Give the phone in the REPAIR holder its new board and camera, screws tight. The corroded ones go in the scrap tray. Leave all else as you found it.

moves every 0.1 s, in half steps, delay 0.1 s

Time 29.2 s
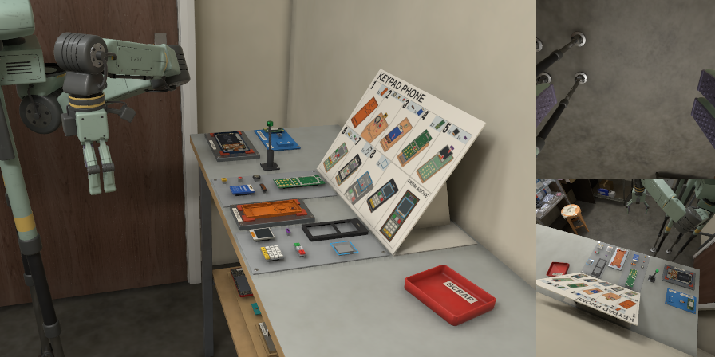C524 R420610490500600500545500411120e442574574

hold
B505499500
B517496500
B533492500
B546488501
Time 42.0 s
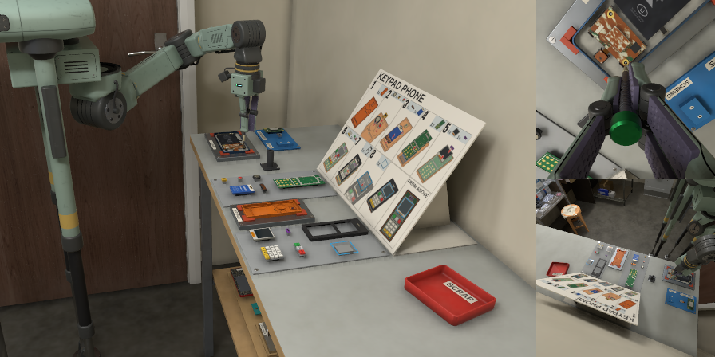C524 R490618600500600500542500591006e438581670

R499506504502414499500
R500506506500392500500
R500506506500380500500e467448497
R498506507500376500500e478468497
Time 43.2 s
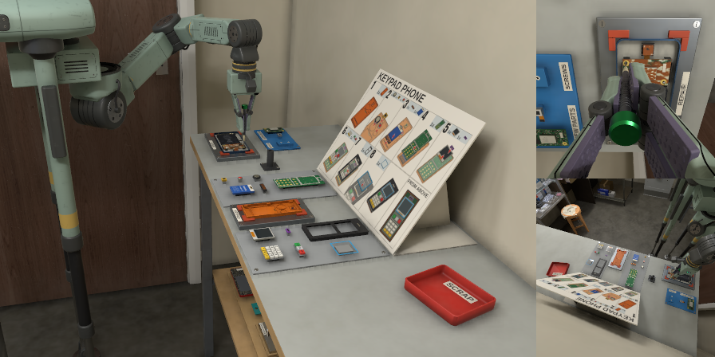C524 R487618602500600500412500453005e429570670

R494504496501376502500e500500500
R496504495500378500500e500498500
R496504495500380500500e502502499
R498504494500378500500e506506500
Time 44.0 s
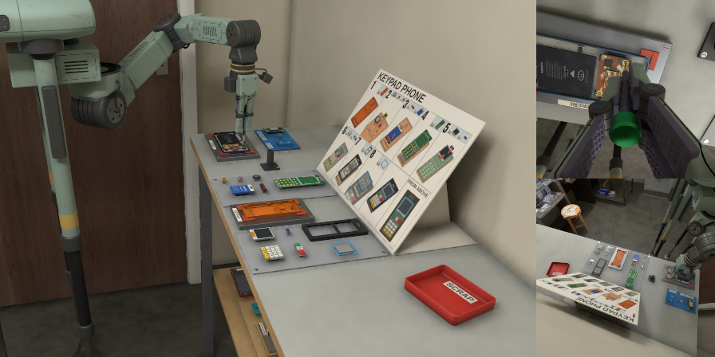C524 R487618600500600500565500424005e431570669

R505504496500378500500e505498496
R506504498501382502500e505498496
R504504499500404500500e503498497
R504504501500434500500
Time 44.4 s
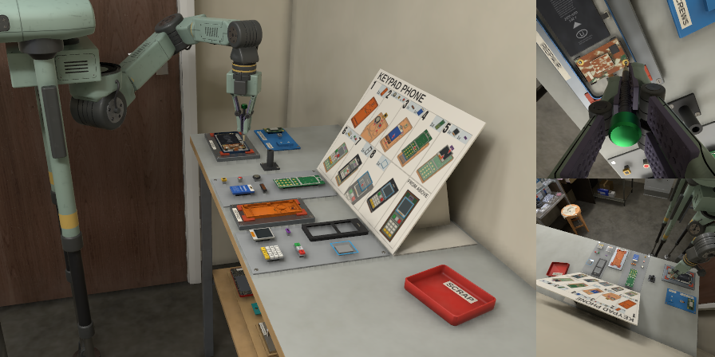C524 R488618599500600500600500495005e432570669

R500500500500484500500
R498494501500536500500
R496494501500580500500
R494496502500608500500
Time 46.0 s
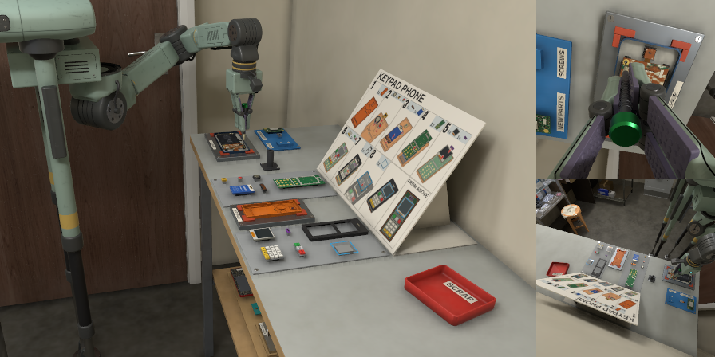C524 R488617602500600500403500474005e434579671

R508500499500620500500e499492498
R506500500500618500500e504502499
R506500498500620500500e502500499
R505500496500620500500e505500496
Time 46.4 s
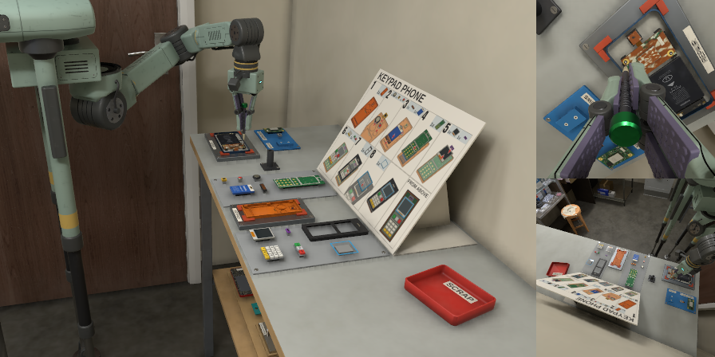C524 R489617602500600500419500559005e435579671

R502498495500620500500e507500495
R502500493500616500500e505498496
R502502495500596500500e503496497
R501502496500570500500
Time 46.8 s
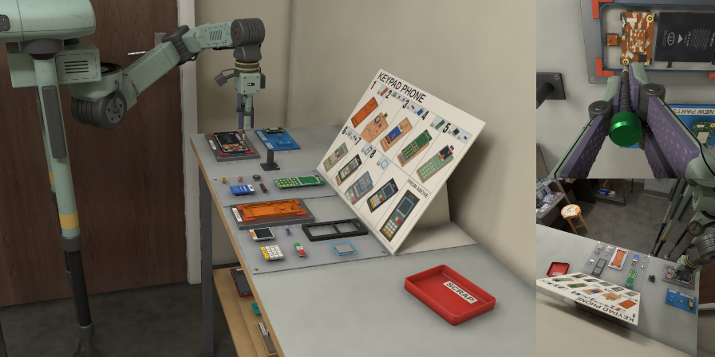C524 R490617601500600500487500599005e436578670

R499502498500538500500
R500502500500512500500
hold
R500500500
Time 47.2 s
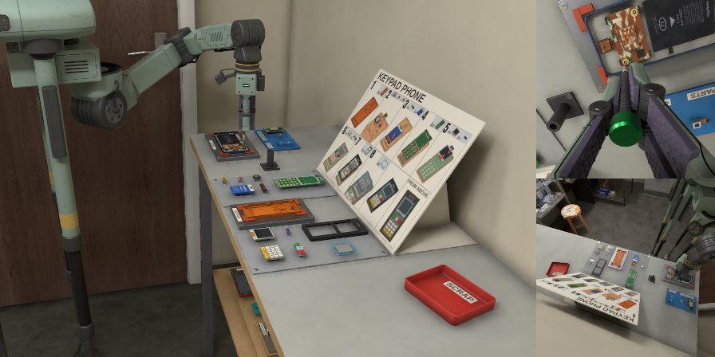C524 R490618601500600500504500600005e437580670

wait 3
R499500498499500498500
hold
R498500501502500499500
hold
hold
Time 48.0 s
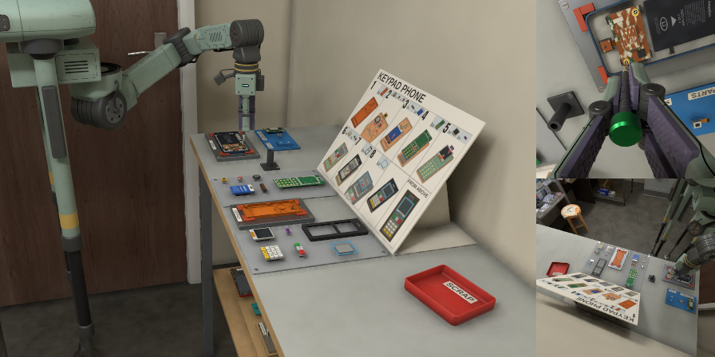C524 R489618601501600501504499600005e437580670

hold
R500502500e497494499
R500504500500496500500
R501504502498476501500
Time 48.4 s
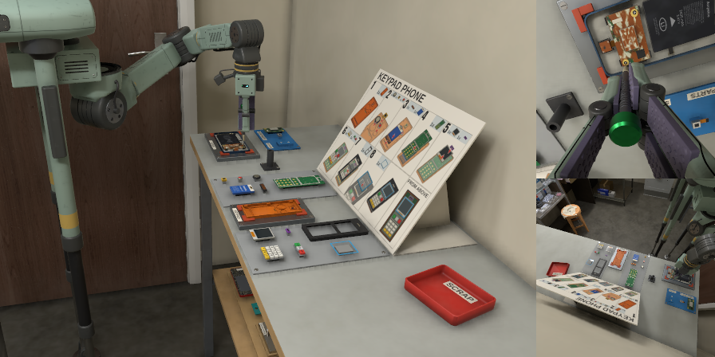C524 R489618601501600501503499600005e436579670

R501506504499450503500
R501506504499418503500
R499506504500392500500
R496506506500380500500e477470500
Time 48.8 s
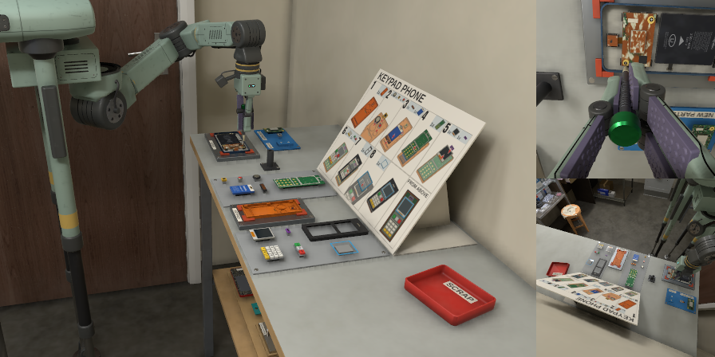C524 R489618602500600500449500586005e433573670

R496506506500380500500e481480500
R495506504500380500500e491496503
R494506502500380500500e498506505
R494506500500376500500e494498502
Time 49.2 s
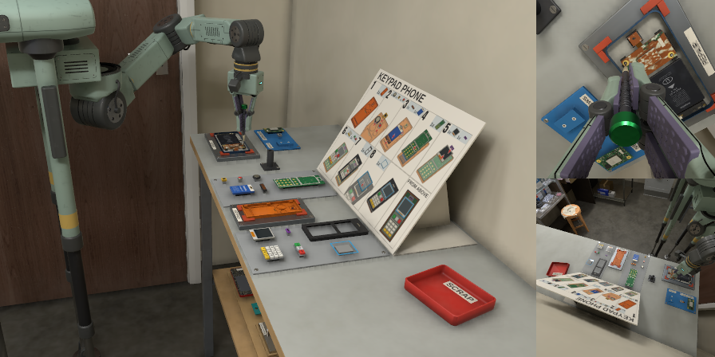C524 R488618602500600500401500516005e430571670

R494506500501378502500e496500501
R493506498501378502500e500502500
R495506498501378502500e497496499
R494506496500376500500e500500500
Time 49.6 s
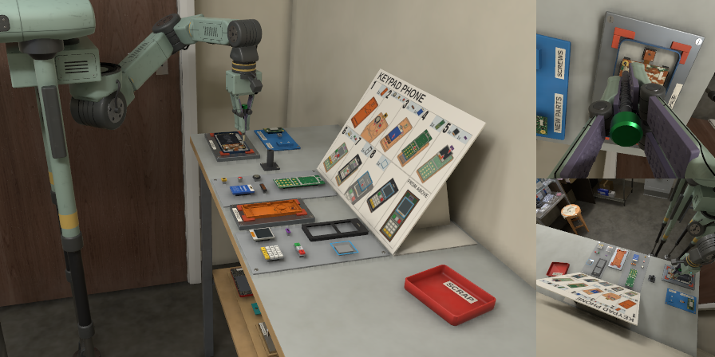C524 R487618602500600500425500433005e429570670

R496506495500378500500e501498497
R498506494501378502500e503496497
R498506494501380502500e508504497
R500506494501380502500e513514500
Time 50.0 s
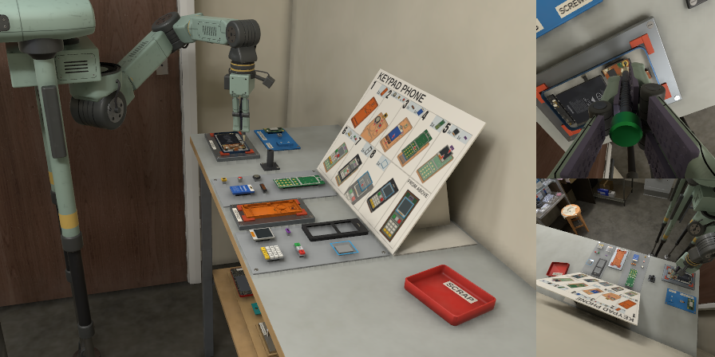C524 R487618601500600500506500400005e430569670

R500506494500380500500e510510499
R502506495500378500500e508502497
R505506496501380502500e510506499
R505506496501380502500e512508498
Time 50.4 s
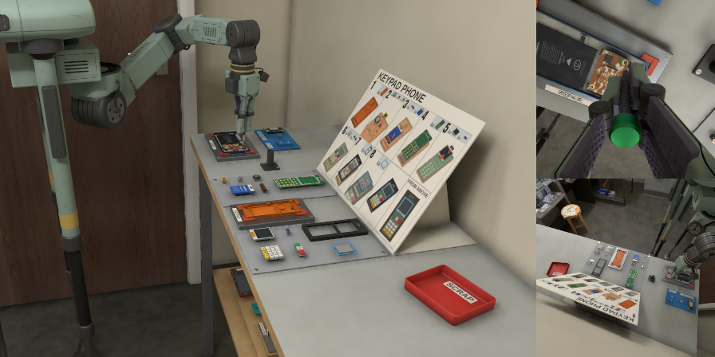C524 R487618599500600500580500440005e432571669

R506506498500380500500e506504498
R504506499500402500500
R504504501500434500500
R500500500501486502500
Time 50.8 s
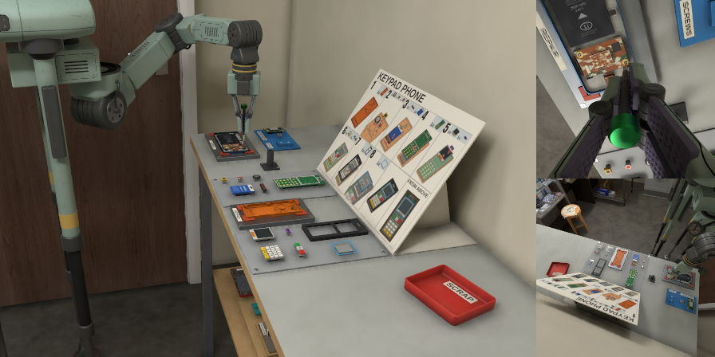C524 R488618599500600500600500506005e431568668

R498496501501538502500
R496494501498580501500e519542510
R494496502498606501500e517542511
R495500504500618500500
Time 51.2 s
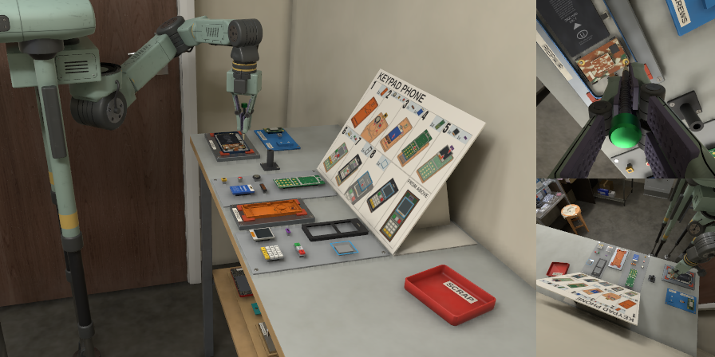C524 R487617599500600499591500458005e434574670

R495500504500622500500e515538507
R496500506500618500500e506522506
R498500505500620500500e495498504
R498500505500620500500e495502504
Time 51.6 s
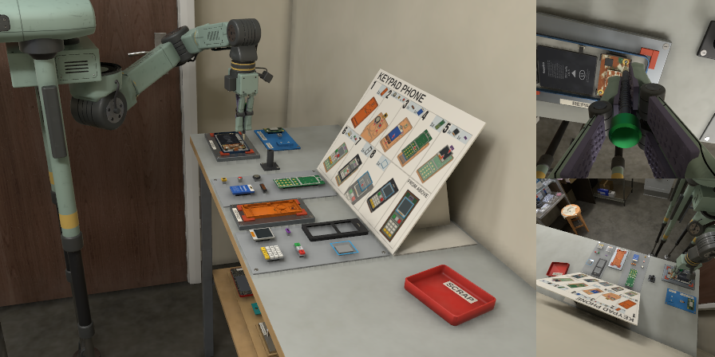C524 R487617600500600500525500403005e435579671

R500500506500620500500e495504504
R503500508500622500500e492496503
R504500505500620500500e494494502
R504500505500622500500e497500503
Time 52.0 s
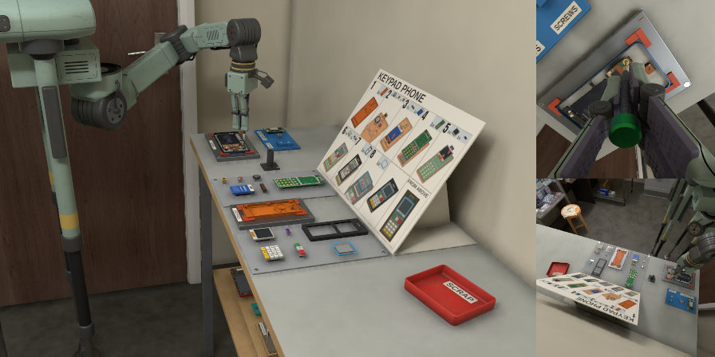C524 R487617602500600500441500419005e434578671

R506500504498622501500e498498501
R505500502498618501500e502502499
R507500502500620500500e501496497
R506500500500622500500e503498497
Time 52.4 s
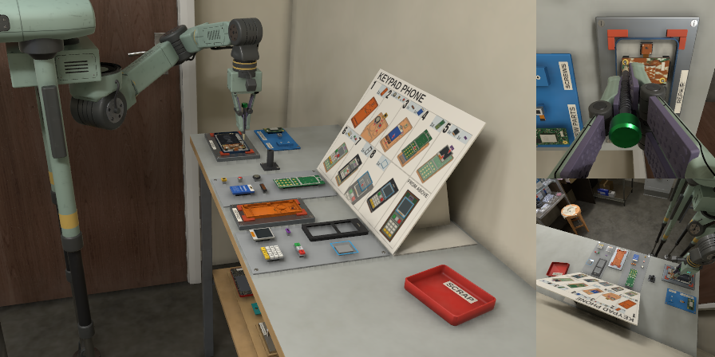C524 R488617602500600500400500495005e434578671

R506500498500622500500e506504498
R505500496500622500500e506500498
R505500496500618500500e508504497
R504500494500618500500e505498496
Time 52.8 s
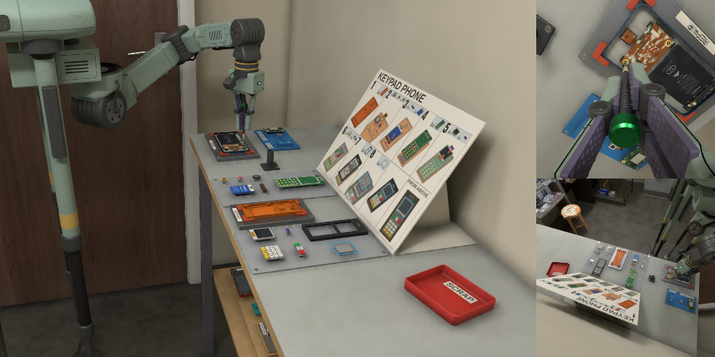C524 R489617602500600500433500574005e436579671

R504502494500618500500e508504497
R502500495500594500500e499492498
R501502496498572501500e499496498
R499502498500538500500
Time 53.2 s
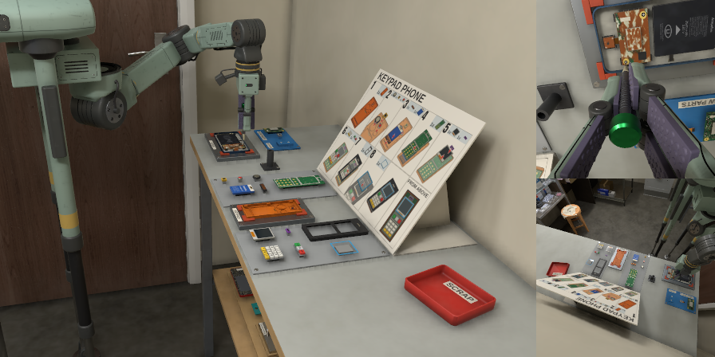C524 R490617601500600500498500600005e436578670

hold
R500500500500502500500
hold
hold
hold
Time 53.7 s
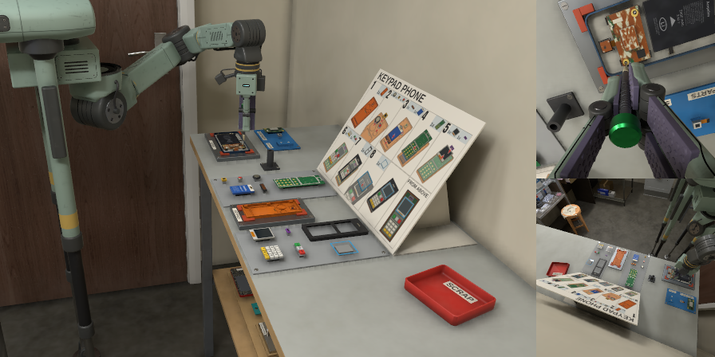C524 R490618601500600500504500600005e437579670

R500500500501500502500
hold
R503500501498500501500
hold
hold
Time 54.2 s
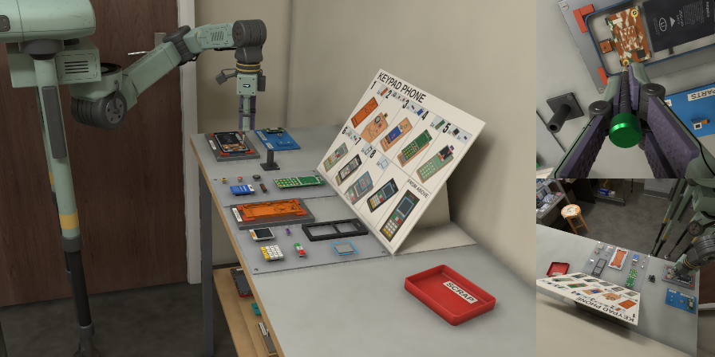C524 R490618601499600500504500600005e437579670

hold
R500502500
R500506500500496500500
R500506500502476499500
R499506503502450499500
